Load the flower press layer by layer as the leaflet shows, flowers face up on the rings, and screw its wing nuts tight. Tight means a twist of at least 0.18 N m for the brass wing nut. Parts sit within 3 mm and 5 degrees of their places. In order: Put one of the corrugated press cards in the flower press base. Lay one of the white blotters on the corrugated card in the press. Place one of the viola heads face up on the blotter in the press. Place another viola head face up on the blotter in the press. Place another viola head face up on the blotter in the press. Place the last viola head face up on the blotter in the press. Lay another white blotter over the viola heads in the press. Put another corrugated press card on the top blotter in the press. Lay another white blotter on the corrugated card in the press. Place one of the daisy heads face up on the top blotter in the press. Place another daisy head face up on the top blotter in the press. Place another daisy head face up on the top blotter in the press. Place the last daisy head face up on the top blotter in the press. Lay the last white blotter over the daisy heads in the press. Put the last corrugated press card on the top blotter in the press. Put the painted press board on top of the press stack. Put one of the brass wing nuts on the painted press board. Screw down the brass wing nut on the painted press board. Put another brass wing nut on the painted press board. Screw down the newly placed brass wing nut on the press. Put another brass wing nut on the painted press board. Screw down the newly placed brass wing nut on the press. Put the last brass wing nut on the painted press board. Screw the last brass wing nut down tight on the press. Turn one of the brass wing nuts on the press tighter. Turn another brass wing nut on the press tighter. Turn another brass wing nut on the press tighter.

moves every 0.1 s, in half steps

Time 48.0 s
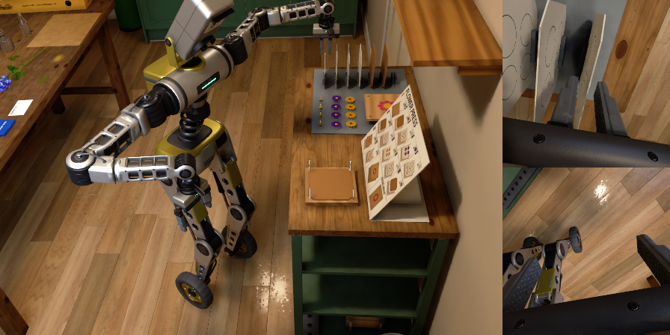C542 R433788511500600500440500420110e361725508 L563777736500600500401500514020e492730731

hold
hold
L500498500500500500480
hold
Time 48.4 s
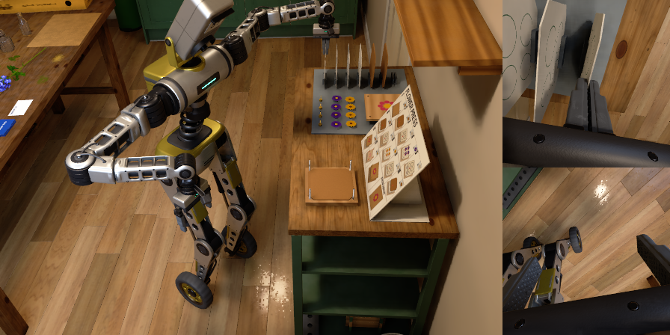C542 R433788511500600500440500420110e361725508 L563777736500600500401500514001e492730731

hold
hold
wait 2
L500468500
L500436494
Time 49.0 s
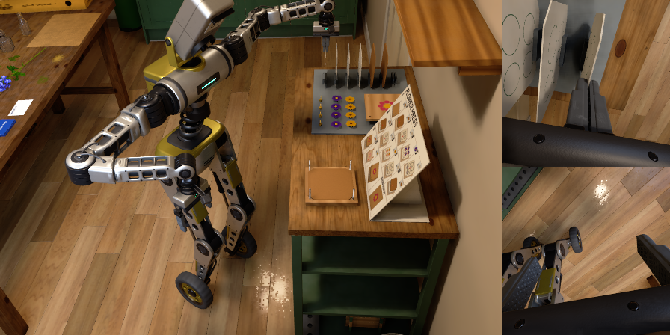C542 R433788511500600500440500420110e361725508 L563772736500600500401500514000e492730731

L495428469
L492440438e499482502
L488464412e493472505
L483486396e497476503
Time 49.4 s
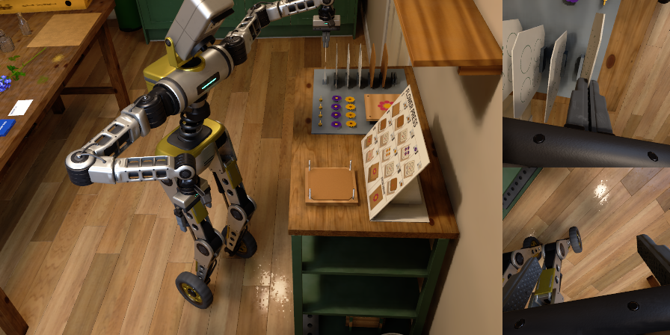C542 R433788511500600500440500420110e361725508 L561762721500600501401500514000e492726731

L482496391
L487496389
L495496388
L502496386
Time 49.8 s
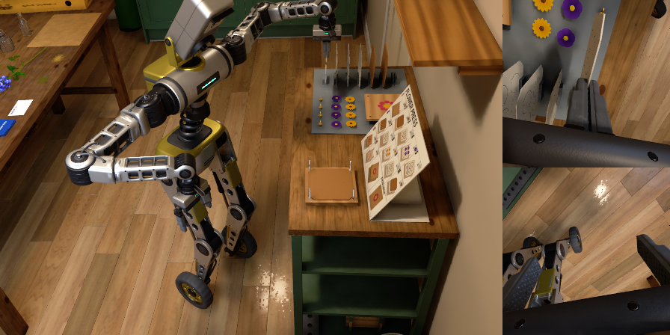C542 R433788511500600500440500420110e361725508 L559761697500600501401500514000e496724729

L512496387
L518496389498500499500
L517496391496500492500
L509496390497500485500
